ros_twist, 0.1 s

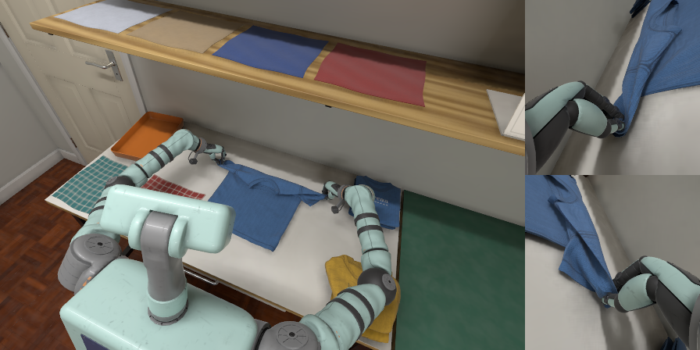R 716 -211 818, 14 14 -98, 69 69 20, 0, tips 12 35 104, 18 41 105, 2 42 106. L 715 251 820, 15 -15 -98, -70 69 -21, 0, tips 13 -33 104, 18 -43 106, 3 -42 105. Base. Camera 7 -189 1641, 64 22 -74, 38 -92 5

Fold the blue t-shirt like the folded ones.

right_twist: {linear: {x: 0.000, y: 0.000, z: 0.000}, angular: {x: 0.00, y: 0.00, z: 0.00}}
right_gripper: {position: 0.027}
right_thumb: {thumb_x: 0.000, thumb_y: -0.074, thumb_z: 0.006}
right_index: {index_x: 0.001, index_y: 0.060, index_z: 0.012}
right_middle: {middle_x: -0.004, middle_y: 0.033, middle_z: -0.004}
left_twist: {linear: {x: 0.000, y: 0.000, z: 0.000}, angular: {x: 0.00, y: 0.00, z: 0.00}}
left_gripper: {position: 0.026}
left_thumb: {thumb_x: -0.001, thumb_y: 0.065, thumb_z: 0.007}
left_index: {index_x: 0.000, index_y: -0.058, index_z: 0.001}
left_middle: {middle_x: -0.002, middle_y: -0.043, middle_z: -0.004}
cmd_vel: {linear: {x: 0.000, y: 0.000}, angular: {z: 0.00}}
